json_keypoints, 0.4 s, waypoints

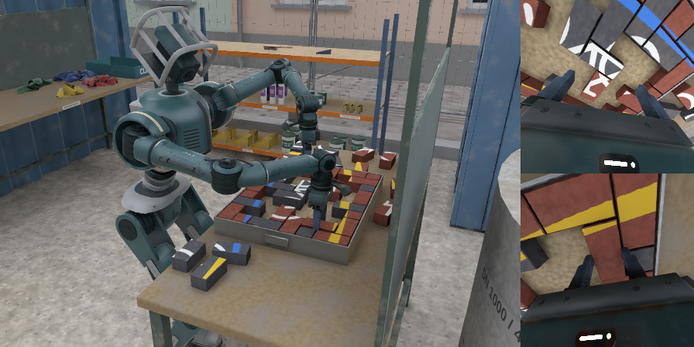R 569 -34 78, 0 -1 -100, 0 -100 1, 52. L 433 229 170, 0 0 -100, -38 92 0, 110. Base. Camera 907 -1246 811, -37 83 -41, 91 41 0
{"right": {"points": [569.3, -32.7, 198.0, 569.4, 2.0, 77.7, 569.2, -69.8, 78.4]}, "left": {"points": [432.3, 229.0, 289.9, 407.9, 288.8, 169.7, 457.9, 168.8, 170.1]}, "base": [0.0, 0.0, 0.000]}

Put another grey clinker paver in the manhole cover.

{"right": {"points": [569.4, -32.5, 198.5, 569.6, 10.2, 78.0, 569.3, -77.6, 78.9]}, "left": {"points": [432.0, 229.1, 290.1, 407.6, 288.9, 169.9, 457.6, 168.9, 170.3]}}
